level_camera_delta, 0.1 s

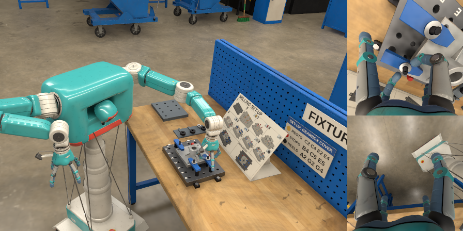R -388 913 967, -1 100 1, 49 0 87, 126, tips 0 -73 123, 72 0 123, 0 72 123, -72 0 123. L 236 999 1216, 0 100 0, -98 0 -17, 31, tips 0 23 111, 85 0 118, 0 -21 111, -83 0 119. Base. Camera 1079, 3 53 85, 100 -6 0

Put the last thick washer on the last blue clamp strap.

R500500500t500500500i500500500m500500500r500500500 L500493500500500500505t500502500i508500493m500496500r491500493 B500500500
